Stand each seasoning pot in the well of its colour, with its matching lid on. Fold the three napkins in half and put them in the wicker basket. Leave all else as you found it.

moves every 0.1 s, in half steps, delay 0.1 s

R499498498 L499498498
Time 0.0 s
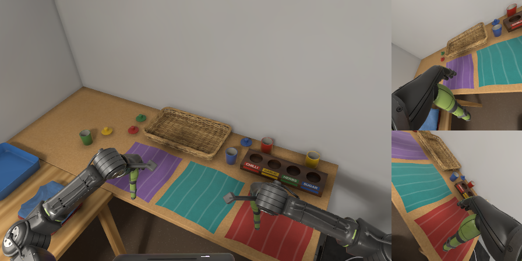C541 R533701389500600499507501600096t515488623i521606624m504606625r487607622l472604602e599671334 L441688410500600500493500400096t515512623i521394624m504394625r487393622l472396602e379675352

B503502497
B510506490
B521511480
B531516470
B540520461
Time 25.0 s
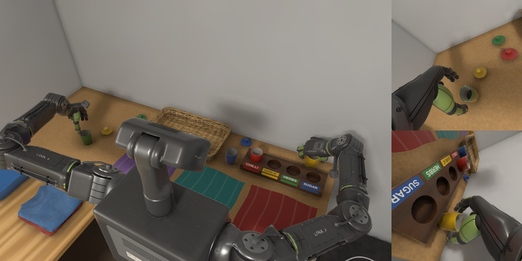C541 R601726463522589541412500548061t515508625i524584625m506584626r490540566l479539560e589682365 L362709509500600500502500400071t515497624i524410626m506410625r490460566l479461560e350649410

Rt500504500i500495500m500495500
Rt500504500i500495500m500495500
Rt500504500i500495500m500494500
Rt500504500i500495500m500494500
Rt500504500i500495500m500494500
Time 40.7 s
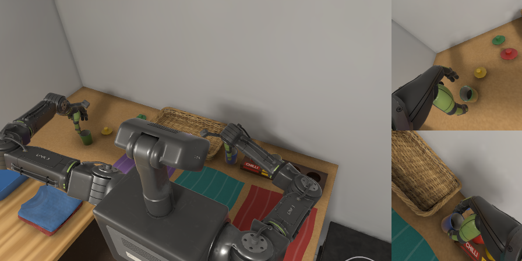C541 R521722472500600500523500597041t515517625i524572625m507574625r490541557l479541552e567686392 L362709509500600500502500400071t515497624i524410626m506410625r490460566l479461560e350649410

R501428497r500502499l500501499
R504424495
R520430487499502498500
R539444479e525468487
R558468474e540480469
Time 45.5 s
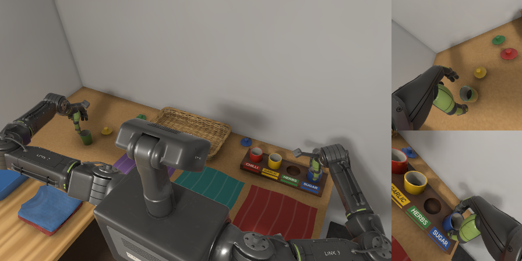C541 R596721442501600500524500597041t515517625i524572625m507574625r490543556l478542551e596683343 L362709509500600500502500400071t515497624i524410626m506410625r490460566l479461560e350649410

R502508499
R502498499
hold
R502500499
hold
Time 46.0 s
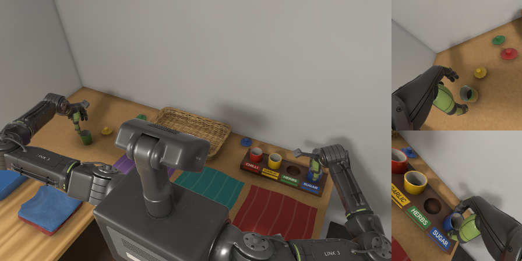C541 R596721442501600500524500597041t515516625i524572625m506574625r490543556l478542551e595683343 L362709508500600500502500400071t515497624i524410626m506410625r490460566l479461560e350649410

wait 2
Rt500520496i499491498m499490497
Rt500508499i500497499m500496499
Rt500499500i500501500m500501500
Rt500497500i500503500m500503500
Rt500495500i500505500m500505500
Rt500490500i500513500m500511500r500498503l500499501
Rt500493500i499511500m500509500r500498506l500498505
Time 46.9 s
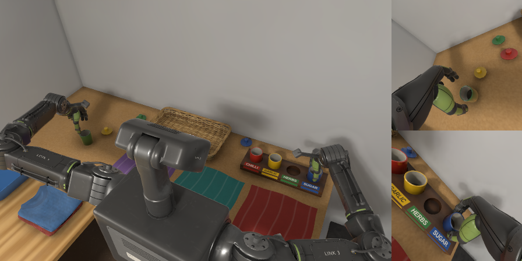C541 R596721442501600500524500597050t515512625i524576625m506578625r490543556l478542551e596683343 L362709509500600500502500400071t515497624i524410626m506410625r490460566l479461560e350649410

Rt500497500i499507500m500505500r500498506l500499504
Rt500501500r500500503l500499503
Rr500500502l501498503
Rr500500502l501498503
Rr500499503
Rr500500502
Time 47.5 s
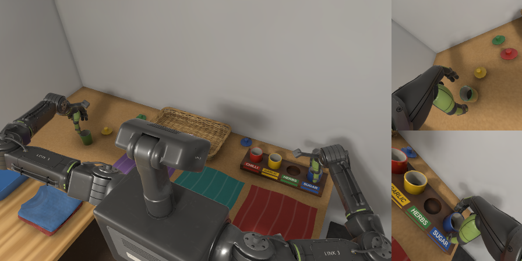C541 R596721442501600500524500597062t515508625i524585625m506585626r490541562l478539556e596683343 L362709509500600500502500400071t515497624i524410626m506410625r490460566l479461560e350649410

R501498497r500500502l500501501
R501490497
R501480497l500501502
R502460499499500503500t500504500i500497500m500497500l500501501
R500446500499498503500t500502500i500498500m500498500
R489444508500492500500t500505500i500497500m500497499
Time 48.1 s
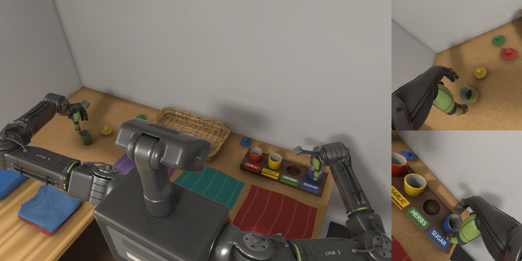C541 R596717442500600500524500597061t515508625i523585625m506585626r490540566l478539559e596682344 L362709509500600500502500400071t515497624i524410626m506410625r490460566l479461560e350649410

R476456519501484497500t500501500i500499500m500499500
R466472529502476495500t500503500i500498500m500498500
R458488536503472494500t500499500i500499500m500500501
R455498540503470494500t500504500i500497500m500498500
R454500541503470494500t500499500i501500500m500499500
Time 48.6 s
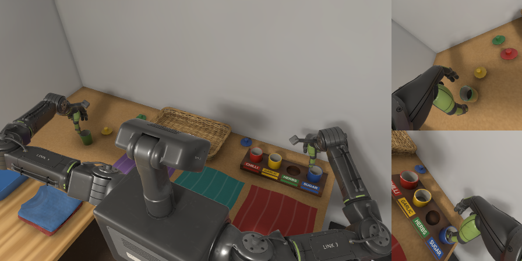C541 R589707448503600501507498600054t515512625i523582625m506582625r490540566l478539559e595679351 L362709509500600500502500400071t515497624i524410626m506410625r490460566l479461560e350649410

R453498539503470494500t500505499i500498500m500497499
R453498539503470494500t500499500i500499500m500499500
R454498541503470494500t500505500i500497500m500498500
R454498541503470494500t500501500i500498500e482494543
R454498538505468493500t500505500i500498500m500498500
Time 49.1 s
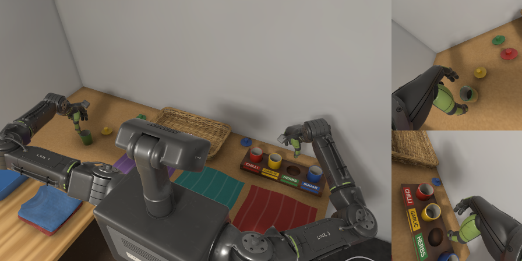C541 R576707460508600506479496598050t515514624i524579625m506580625r490540566l478539559e590680363 L362709509500600500502500400071t515497624i524410626m506410625r490460566l479461560e350649410

R454498538505468493500t500501500
R453498539502470492500i500499500
R453498539502470492500
R454498538503470494500t500504500i500498500m500498500
R455498540503470494500t500501500i500497500m500497500
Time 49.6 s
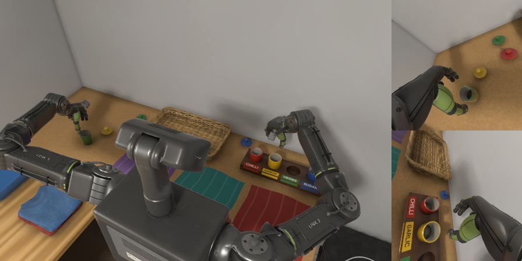C541 R563707472513599512451496587045t515517624i524577625m506578625r490540566l478539559e584679375 L362709509500600500502500400071t515497624i524410626m506410625r490460566l479461560e350649410

R455496540503470494500t500505499
R454498538503470494500t500501500i500498500m500498500
R454498538503470494500t500504500i500498500m500498500
R454498538505470493500t500499500i500499500m501500500
R454498538505470493500t500504500i500498500m500498500
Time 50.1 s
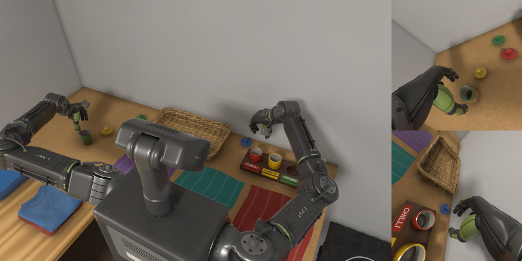C541 R551707484514597518428497569038t515521624i524574625m506574625r490540566l478539559e573677388 L362709509500600500502500400071t515497624i524410626m506410625r490460566l479461560e350649410

R458502536502470492500t500499500i500501500m500499500
R463518533502474495500t500504500i500498500m500498500
R472534528503482496500t500499500m500498500
R484550517503490496500t500504500
R496556509t500498500
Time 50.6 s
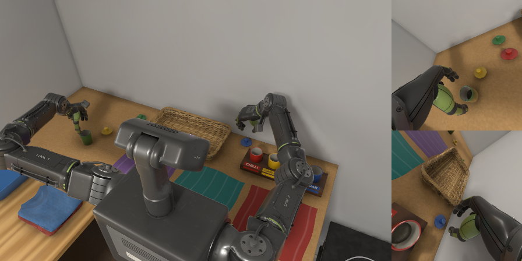C541 R540712494514596524413500549033t515524624i524572625m506572625r490540566l478539559e559675400 L362709509500600500502500400071t515497624i524410626m506410625r490460566l479461560e350649410

R502544504
R501526502
R500510500
hold
hold
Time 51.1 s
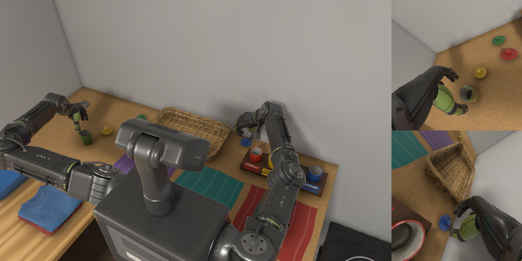C541 R539722496514596525412501548034t515522624i524571625m506571625r490540566l478539559e556679401 L362709509500600500502500400071t515497624i524410626m506410625r490460566l479461560e350649410

hold
Rt500501500
R501500497
R501504497i500499500
R502506499
R503508501501500502500i500501500
R501508502i500499500m500499500
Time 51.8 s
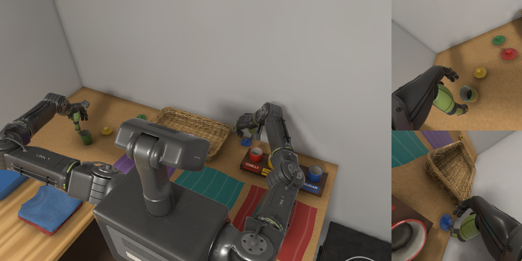C541 R539723496514596525412501548033t515523624i524571625m506571625r490540566l478539559e555680401 L362709509500600500502500400071t515497624i524410626m506410625r490460566l479461560e350649410

R500508500
R500506500i500499500
R502508499
R502508499
R501508497
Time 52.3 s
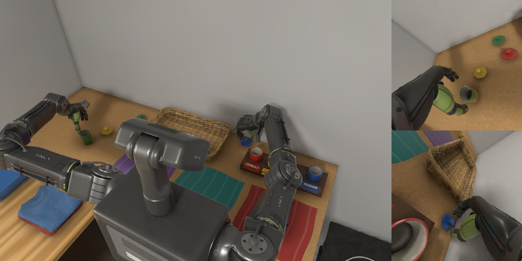C541 R539726497514596525412500548032t515523624i524570625m506570625r490540566l478539559e554681402 L362709509500600500502500400071t515497624i524410626m506410625r490460566l479461560e350649410

R501508497
R503510496
R501510497
R501508497
hold
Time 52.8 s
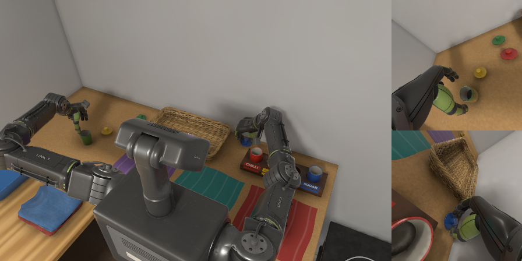C541 R540729497514596525412500548032t515523624i524570625m506570625r490540566l478539559e553682402 L362709509500600500502500400071t515497624i524410626m506410625r490460566l479461560e350649410

R501500497
hold
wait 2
Rt500505500i500495500m500495500
hold
Ri500495500m500495500
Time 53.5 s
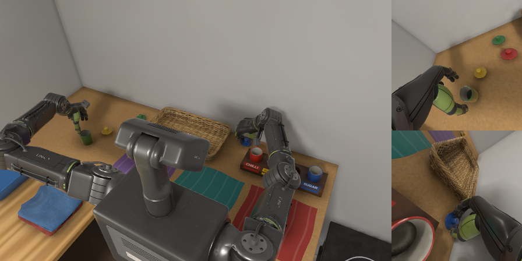C541 R540730497514596525412500548031t515523624i524569625m506570625r490540566l478539559e553682402 L362709509500600500502500400071t515497624i524410626m506410625r490460566l479461560e350649410

Rt500504500i500495500m500495500
Rt500504500i500495500m500495500
Rt500504500i500495500m500495500
Rt500504500i500494500m500495500
Rt499504500i500495500m500495500
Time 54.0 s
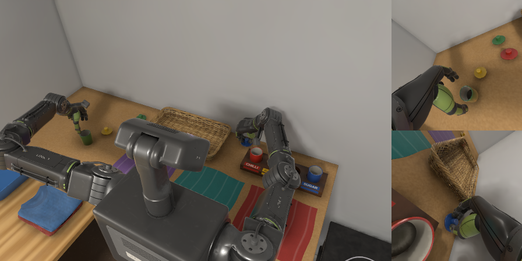C541 R540730497514596525412500548015t516531624i524561626m506561625r490540566l478539559e553682402 L362709509500600500502500400071t515497624i524410626m506410625r490460566l479461560e350649410

Rt499500500i500494500m500499500
Ri500494500
Ri500493499m500501499
Rt500505499i499498499m500497499
Rt501513497i499497498m500493497r500500498l501500499
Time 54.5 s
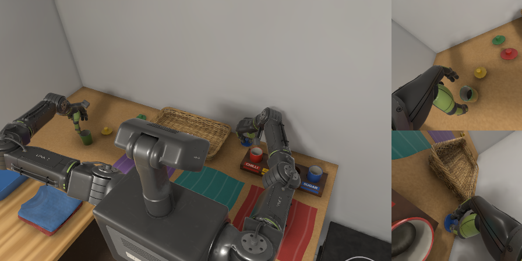C541 R539730497514596525412500548011t515530625i524554626m506560626r490540566l478539559e553682402 L362709509500600500502500400071t515497624i524410626m506410625r490460566l479461560e350649410

Rt502520493i498495497m499490496r500500497l501500497
Rt502516495i499496498m499492497
Ri499496499r500500497
Rt501513496m500491497r500500497l500500498
Rt501514495i499495498m500490496l500500498
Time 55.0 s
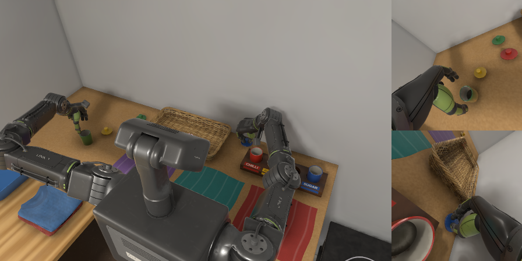C541 R540730497514596525412500548007t515534624i523553625m506560626r490540562l479540557e553682402 L362709509500600500502500400071t515497624i524410626m506410625r490460566l479461560e350649410

Rt501517495i499495498r500500497l500501498
Rt501514496i499496499m499491496l501501498
Ri499497499r500501497l500501498
R501496497t501517494i499495498m499489495l500501498
R501488497t501516494m500490495l500500498
R500476496t500514496i499497499m500491496r499501498l500501498
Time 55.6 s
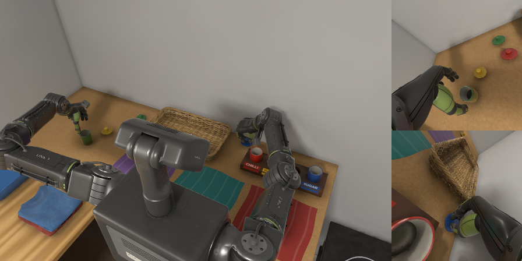C541 R540730497514596525412500548007t516534624i523552625m506559626r490541558l479541553e553682402 L362709509500600500502500400071t515497624i524410626m506410625r490460566l479461560e350649410

R499458494t500513496e515480494
R500444491
R500432491t500515495i499496498m500489495r500502499
R501428488t500517494i499495498
R507426483t500519493i499494498m499487494
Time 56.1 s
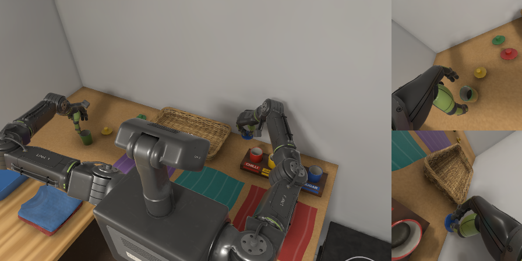C541 R540716496514596525412500548007t516534624i523553625m507560626r490542556l478542551e557677401 L362709509500600500502500400071t515497624i524410626m506410625r490460566l479461560e350649410

R517438473502504499500i499495498
R534460462502512499500
R546482451500516500500
R551494448499518503500e560510450
R551496448501516502500
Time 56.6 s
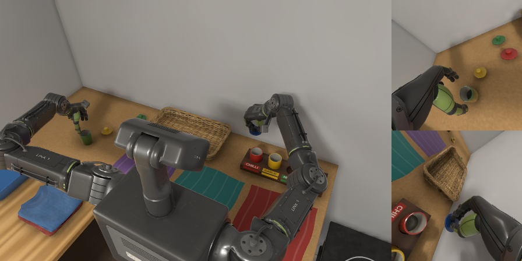C541 R548705486517595525417500556006t516535624i523552625m505559626r490543556l478542551e568675393 L362709509500600500502500400071t515497624i524410626m506410625r490460566l479461560e350649410

R550496449500516500500
R552498449500516500500t499516494i499497499
R552498449500516500500t498515495m500488494
R551498448500516500500t498512496i500499500m500489495
R551498448498516501500i500498499
